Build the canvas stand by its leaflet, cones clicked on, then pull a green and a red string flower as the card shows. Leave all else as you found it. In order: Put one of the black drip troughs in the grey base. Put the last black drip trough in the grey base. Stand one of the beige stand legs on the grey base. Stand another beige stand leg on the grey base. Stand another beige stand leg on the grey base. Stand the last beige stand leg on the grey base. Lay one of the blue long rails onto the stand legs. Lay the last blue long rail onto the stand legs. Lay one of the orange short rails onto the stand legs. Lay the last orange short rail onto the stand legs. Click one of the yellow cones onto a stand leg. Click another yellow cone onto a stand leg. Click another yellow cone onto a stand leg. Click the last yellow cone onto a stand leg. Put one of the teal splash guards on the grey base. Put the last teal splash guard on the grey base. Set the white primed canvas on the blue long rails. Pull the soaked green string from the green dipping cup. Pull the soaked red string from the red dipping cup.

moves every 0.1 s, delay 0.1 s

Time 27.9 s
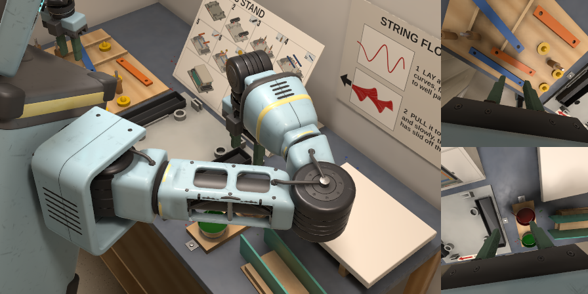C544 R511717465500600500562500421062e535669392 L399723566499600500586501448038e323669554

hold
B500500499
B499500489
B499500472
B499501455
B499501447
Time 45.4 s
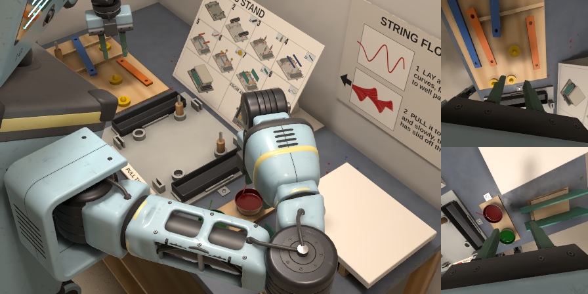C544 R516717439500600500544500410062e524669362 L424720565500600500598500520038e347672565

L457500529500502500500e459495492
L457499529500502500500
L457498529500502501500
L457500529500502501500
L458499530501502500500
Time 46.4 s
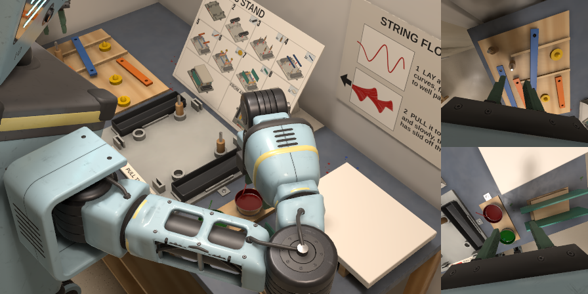C544 R516717439500600500544500410062e524669362 L381724594499600499599501512038e316670554

L497514503
L499507501
hold
L500500499
hold
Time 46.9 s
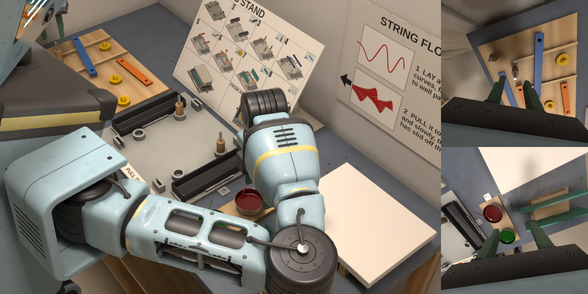C544 R516717439500600500544500410062e524669362 L380727595500600499599500512038e315670554

L500504500
L500512500
L501519500
L501522501
L501522501
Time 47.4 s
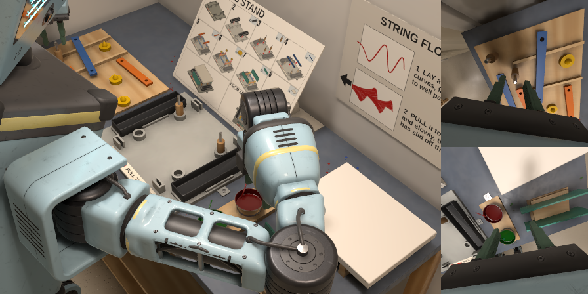C544 R516717439500600500544500410062e524669362 L381733595499600499599501512038e316671554

L500522500
L500521500
L500517500
L500511500
L500505500
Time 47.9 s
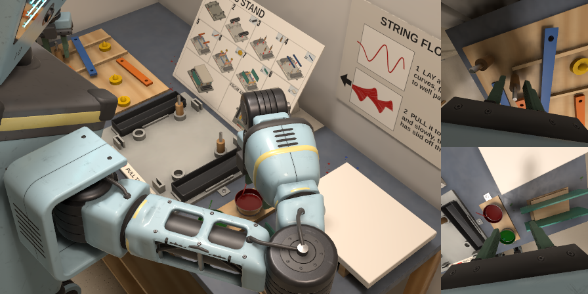C544 R516717439500600500544500410062e524669362 L381744595499600499599501512038e317674555

hold
hold
L501499500500500500472
hold
hold
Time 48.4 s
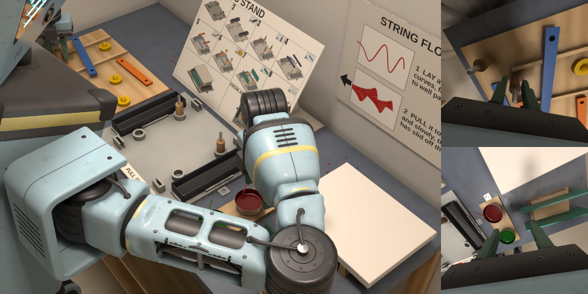C544 R516717439500600500544500410062e524669362 L381745595499600499599501512020e317674555

hold
L501493499
L503481496
L507477490500504500500e498492500
L514482482500511500500
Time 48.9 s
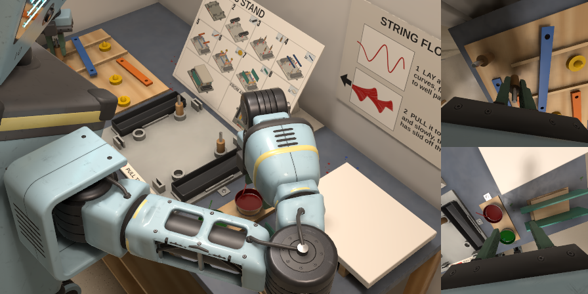C544 R516717439500600500544500410062e524669362 L382739594500600500599500511019e317674554

L520489475500516500500
L524495470500518500500
L525498469500518500500
L526499468500518500500
L525499468499518500500
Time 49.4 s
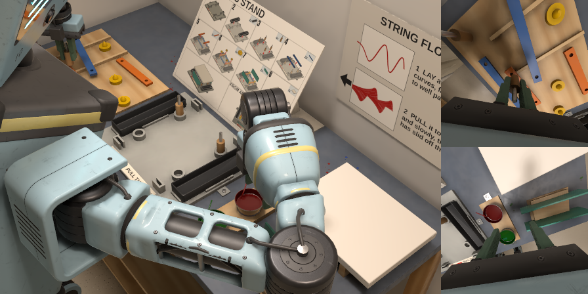C544 R516717439500600500544500410062e524670362 L394735579500600500598500480019e320673556

L525498468499518500500
L526498468500517500500e519501508
L526499468500517500500e523499509
L526499468500518500500e524501509
L525499468499518500500
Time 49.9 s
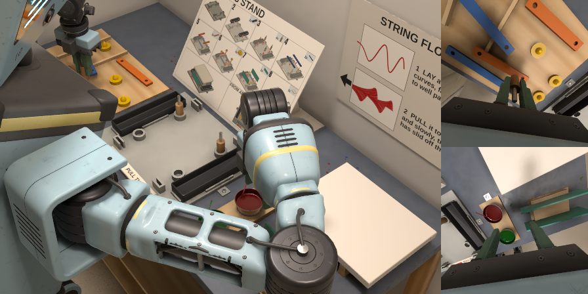C544 R516718439500600500544500410062e524670362 L409734559499600500583501445019e332674561

L525497469499518500500
L525498468500518500500
L526499467500518500500
L526499468500518500500
L525498468499518500500
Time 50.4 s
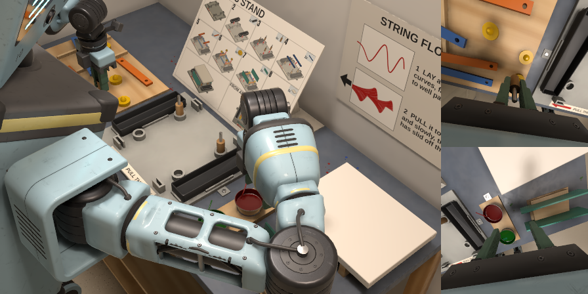C544 R516717439500600500544500410062e524670362 L422733543499600500562501422019e346676564

L525498468499518499500
L525498468500517499500e538500499
L526498468500517500500e539498498
L526499468500518500500
L525499468500518500500
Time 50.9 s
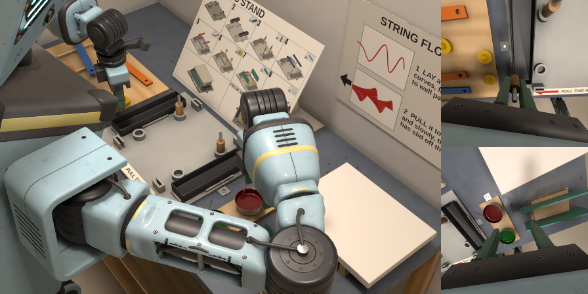C544 R516717439500600500544500410062e524669362 L437732524499600500529500404019e372677564

L525498469500518500500
L526498468499518500500
L526498467499518499500
L525498468500518499500e537498485
L525498469500517500500e537496483
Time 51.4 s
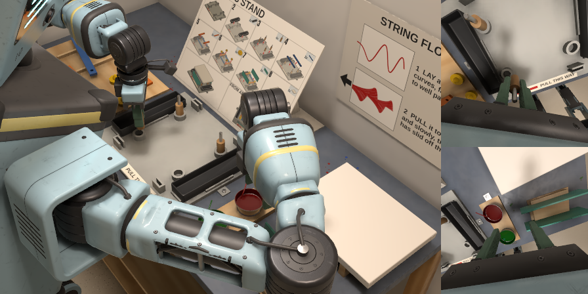C544 R516717439500600500544500410062e524669362 L450732508500600499498499400019e389679559

L526498468500518500500
L525499468500518499500
L525499468500518499500
L525499469500518500500
L524500470500517500500
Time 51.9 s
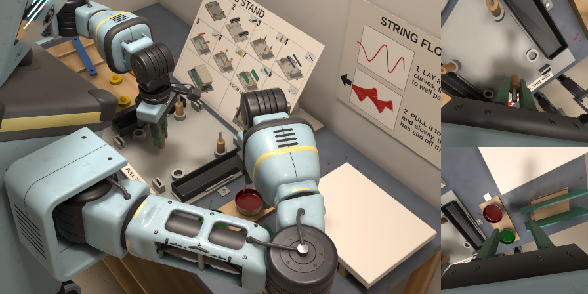C544 R516717439500600500544500410062e524669362 L465731488499600500461499408019e413678545

L520504475500514499500
L514509482500511499500
L509514489500507500500
L505517494e505506493
L502514497e501504498
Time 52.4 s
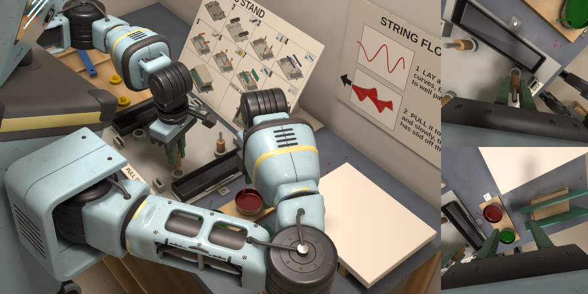C544 R516717439500600500544500410062e524669362 L472736479499600500445500416019e420680536

hold
hold
L499500501
hold
L500500500
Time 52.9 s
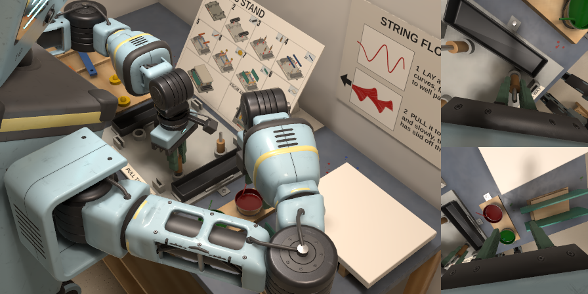C544 R516717439500600500544500410062e524669362 L472738479500600500445500416019e420681536

L500500500
L499501500
L499503501
L499504501500500501500
L500505501
L500505500
L500504500
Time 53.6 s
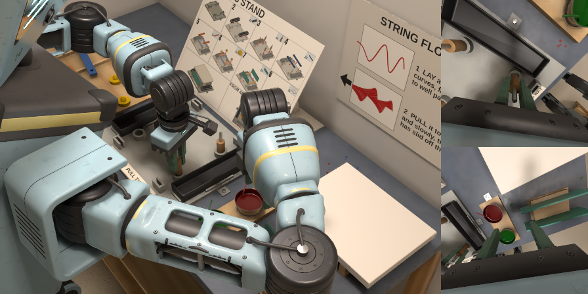C544 R516717439500600500544500410062e524669362 L472740479498600500445499416019e420682536

L500505500
L499508500
L499508500501500500500
L500506501
L500504501
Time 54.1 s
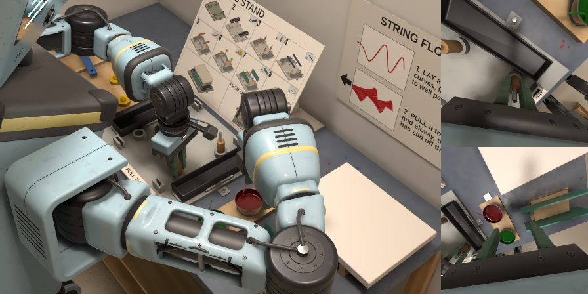C544 R516717439500600500544500410062e524669362 L472743479499600500445500416019e420684536

hold
hold
L499501500500500500513
hold
hold
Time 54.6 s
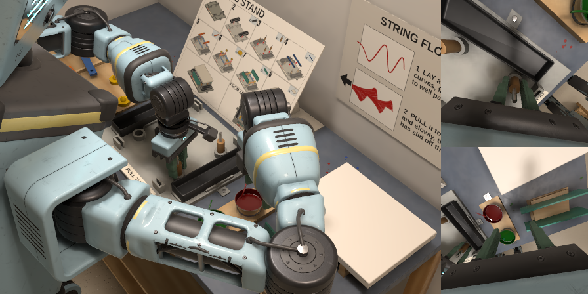C544 R516717439500600500544500410062e524669362 L472744479499600500445500416032e420684536

hold
L500493500
L500480500
L500465501
L499454502
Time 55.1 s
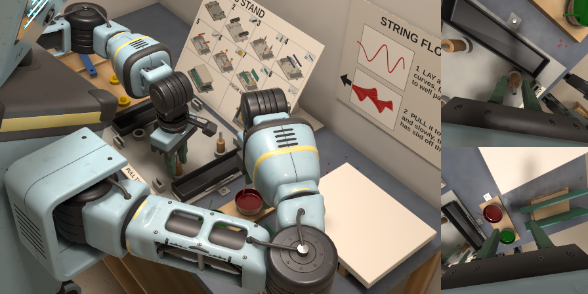C544 R516717439500600500544500410062e524669362 L472735480499600500445500416032e420680536

L492456509500499500506e494474510
L480469522500496500500e481480522
L471483533500494500500
L466493538500494501500
L465497540500494501500
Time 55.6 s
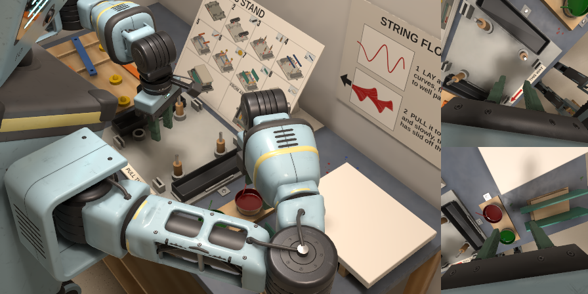C544 R516717439500600500544500410062e524669362 L462721490499600501451500413038e413672545

L465500540500493500500
L464500540500493500500
L465500539500494501500e451498522
L465500540500494501500e448496519
L465499540500493500500
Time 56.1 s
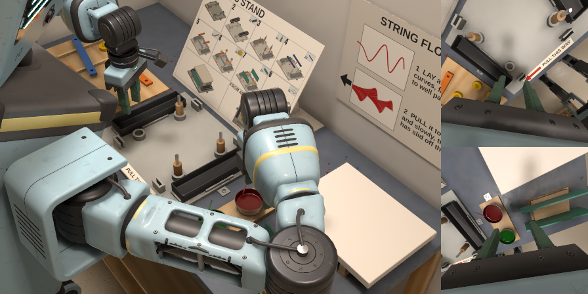C544 R516717439500600500544500410062e524669362 L443720513499600500462500408038e387672560

L464499540501493500500
L465500539501493501500
L465500540500493501500
L465499540500494500500
L465499540500494500500e446495495
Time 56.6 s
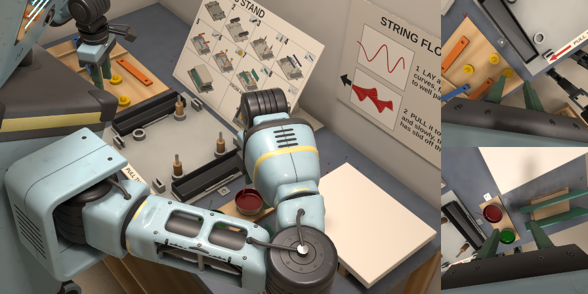C544 R516717439500600500544500410062e524670362 L421720537499600500475500403038e350672565

L464500540500493500500e451494491
L464499540501493501500e454496489
L465499540501494501500e458497487
L465499540501494500500
L464500540500493500500
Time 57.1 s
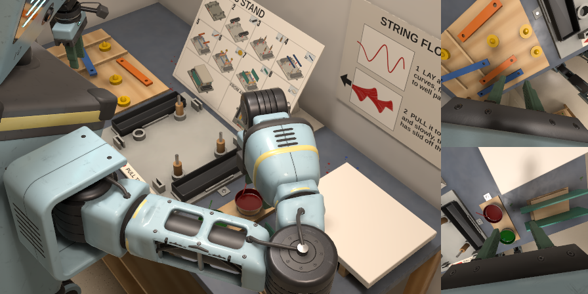C544 R516717439500600500544500410062e524669362 L404719557499600500486500401038e329670560

L465500540500493500500
L465499540501493500500
L465499540501493500500
L465499540500494500500
L465500539500494501500
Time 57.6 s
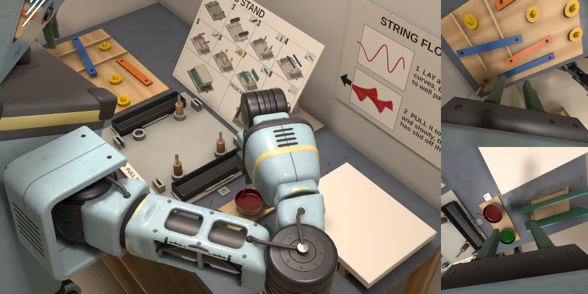C544 R516717439500600500544500410062e524669362 L384719579500600500500500400038e313668552

L464500540501493501500
L467503537501493500500
L470509533501494500500
L479515523501496500500
L490519512
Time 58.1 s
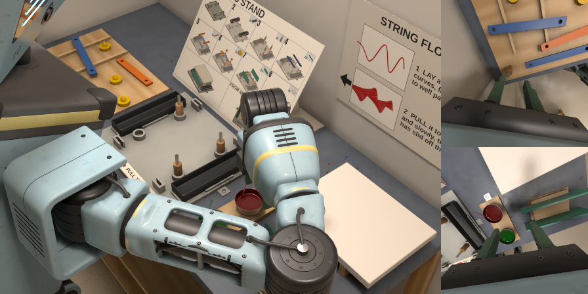C544 R516717439500600500544500410062e524669362 L366722599499600501511501401038e308668549

L497515504
L500507500
hold
L500500500
hold
L500504500
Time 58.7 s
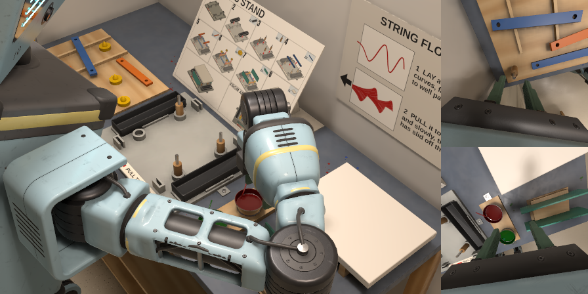C544 R516717439500600500544500410062e524669362 L365727601499600501512501401038e308668549

L501512500
L501519500
L500522501
L500522501
L500523500
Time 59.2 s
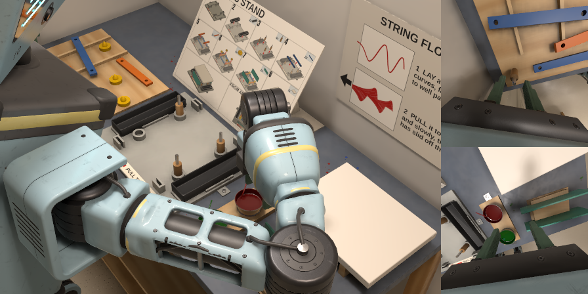C544 R516717439500600500544500410062e524669362 L365736601499600501512501401038e308670549

L501521500
L501517500
L500511500
L499505500
hold
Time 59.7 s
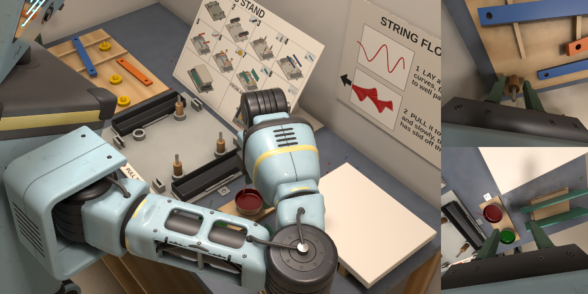C544 R516717439500600500544500410062e524669362 L365744601499600501512501401038e310671550

L500500500
L500500500500500500472
hold
hold
hold
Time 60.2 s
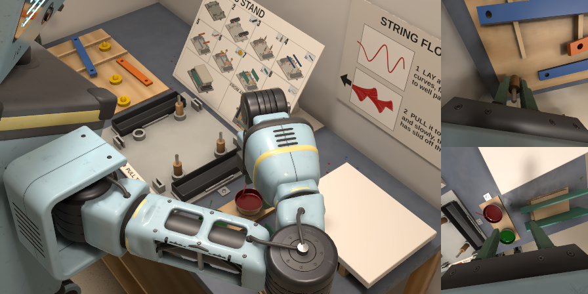C544 R516717439500600500544500410062e524669362 L365745601499600501512501401019e310671550

L501493499
L503482497
L511477489500502500500
L523480476499506500500
L532487467499508501500
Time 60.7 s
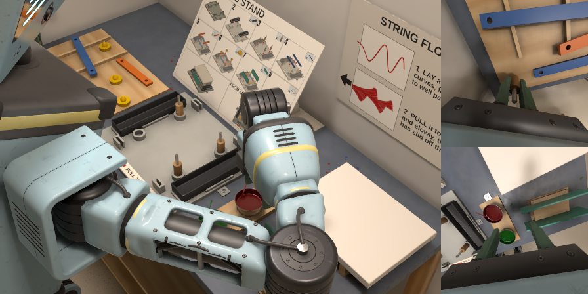C544 R516717439500600500544500410062e524669362 L367739599500600501511501401019e309670549

L535493464500509500500
L535497463500509500500
L535498463499509500500e515500511
L535498463499508500500
L537496461500509500500
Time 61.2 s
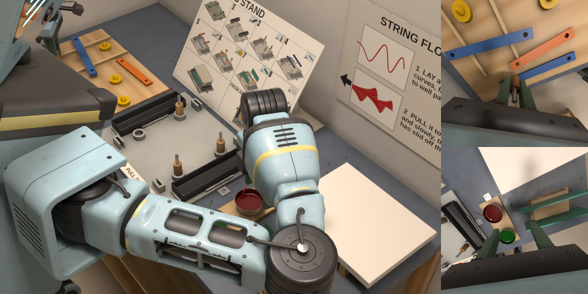C544 R516717439500600500544500410062e524669362 L385735580499600501495501400019e314671553

L536497462500509500500
L535498463499508500500
L536498463499509500500
L535497463500509500500
L535497463500508499500e538504511
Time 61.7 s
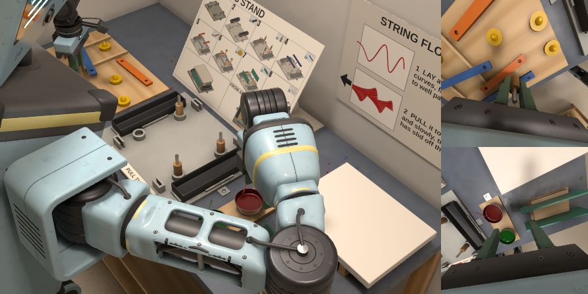C544 R516717439500600500544500410062e524669362 L405733559499600501478500402019e328673560

L535498463499508500500e540502511
L535498463499509500500e545501509
L535497463500509500500e547504506
L535496463500509500500e550505502
L535498463499509500500e551504499
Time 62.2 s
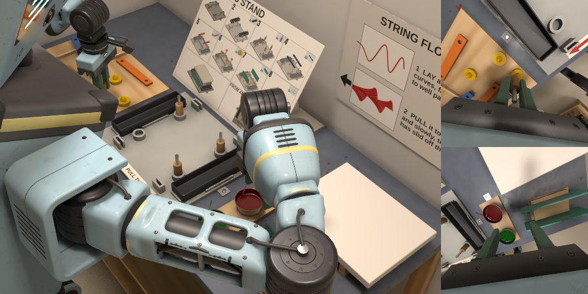C544 R516717439500600500544500410062e524669362 L424731538499600501462501407019e353675565

L535498463499508499500e549502496
L535498464500508499500e550502492
L530502469500507500500e543503491
L522510476500506500500
L514515485
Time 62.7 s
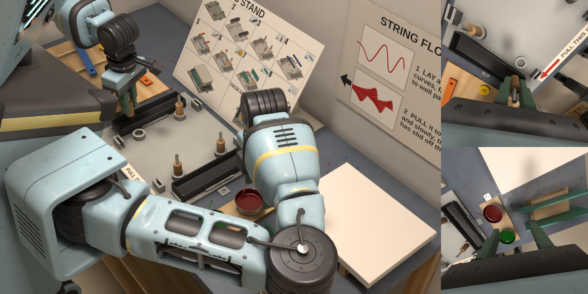C544 R516717439500600500544500410062e524669362 L443731518499600501448500414019e380677562

L506517493
L502514498
hold
L500501500500501500500
hold
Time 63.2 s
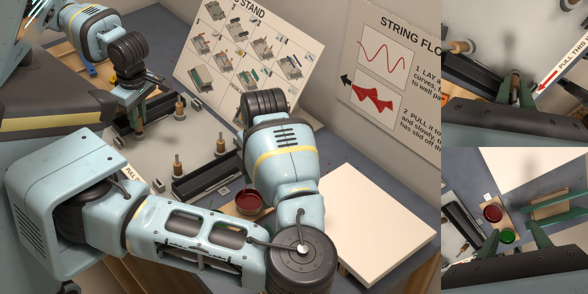C544 R516717439500600500544500410062e524669362 L447738514499600501446500416019e385681560

hold
L498501500
L498503500
L498504500
L499504500499500501500
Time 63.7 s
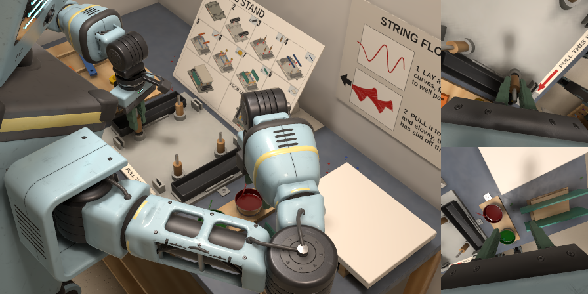C544 R516717439500600500544500410062e524669362 L446738514499600501445500416019e385682560

L500504500
L500505500
L500506500
L500507500
L499508500
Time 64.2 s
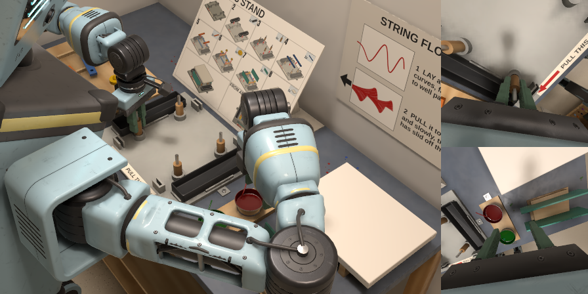C544 R516717439500600500544500410062e524669362 L446741514498600500445499416019e385683560

L499506501
L499504501
hold
hold
hold
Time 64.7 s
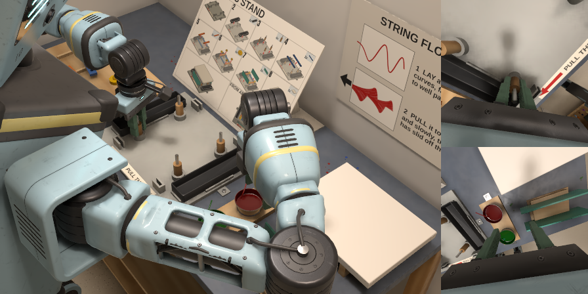C544 R516717439500600500544500410062e524669362 L446744514499600500445499417019e384684560

L499500500501500500513
hold
hold
hold
L500492500
L500479500
